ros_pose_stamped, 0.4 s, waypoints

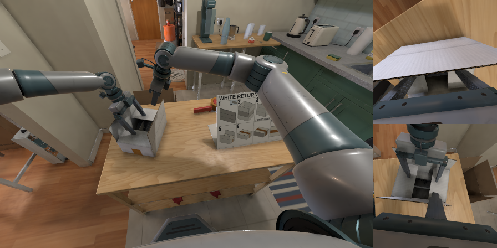R 674 80 222, 18 34 -92, 95 -29 8, 0. L 646 182 114, -9 -30 -95, 96 -29 0, 128. Base. Head -8 48. Camera 134 -9 643, 66 -9 -75, -14 -99 0
right_pose: {position: {x: 0.6744, y: 0.0797, z: 0.2217}, orientation: {x: -0.784, y: -0.588, z: -0.177, w: 0.085}}
right_gripper: {position: 0.0000}
left_pose: {position: {x: 0.6463, y: 0.1817, z: 0.1135}, orientation: {x: 0.792, y: 0.590, z: -0.127, w: 0.093}}
left_gripper: {position: 0.1280}
base: {forward: 0.0000, left: 0.0000, turn_left: 0.000}
head: {pan: -0.141, tilt: 0.839}

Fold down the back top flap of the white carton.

right_pose: {position: {x: 0.6221, y: 0.0316, z: 0.2067}, orientation: {x: -0.780, y: -0.595, z: -0.169, w: 0.088}}
left_pose: {position: {x: 0.6463, y: 0.1817, z: 0.1095}, orientation: {x: 0.792, y: 0.590, z: -0.126, w: 0.093}}
head: {pan: -0.138, tilt: 0.838}
